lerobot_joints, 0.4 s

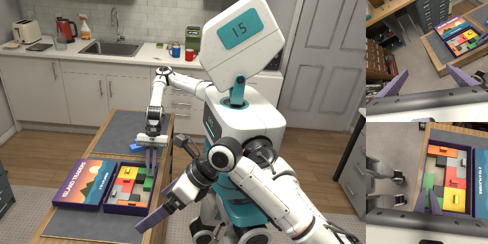R joints 91 55 -102 132 -99 57 3, 357 -101 55, 11 39 -92, 96 -27 0, 11. L joints 57 93 -18 131 -74 83 8, 386 314 301, 54 -24 -81, -55 -83 -13, 128. Torso joints 378. Base. Camera 441 796 854, -20 -83 -51, -98 20 5
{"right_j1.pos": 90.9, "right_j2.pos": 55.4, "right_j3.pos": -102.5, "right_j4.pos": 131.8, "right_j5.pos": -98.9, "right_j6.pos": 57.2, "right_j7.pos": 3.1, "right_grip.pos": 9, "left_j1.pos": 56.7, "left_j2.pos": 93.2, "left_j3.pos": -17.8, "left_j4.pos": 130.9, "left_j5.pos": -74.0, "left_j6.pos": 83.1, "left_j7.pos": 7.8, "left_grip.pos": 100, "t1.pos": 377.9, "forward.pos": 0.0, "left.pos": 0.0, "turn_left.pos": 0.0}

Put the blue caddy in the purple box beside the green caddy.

{"right_j1.pos": 92.4, "right_j2.pos": 55.9, "right_j3.pos": -101.2, "right_j4.pos": 132.2, "right_j5.pos": -96.4, "right_j6.pos": 58.6, "right_j7.pos": 2.6, "right_grip.pos": 20, "left_j1.pos": 56.7, "left_j2.pos": 93.2, "left_j3.pos": -17.8, "left_j4.pos": 130.9, "left_j5.pos": -74.0, "left_j6.pos": 83.1, "left_j7.pos": 7.7, "left_grip.pos": 100, "t1.pos": 378.0, "forward.pos": 0.0, "left.pos": 0.0, "turn_left.pos": 0.0}
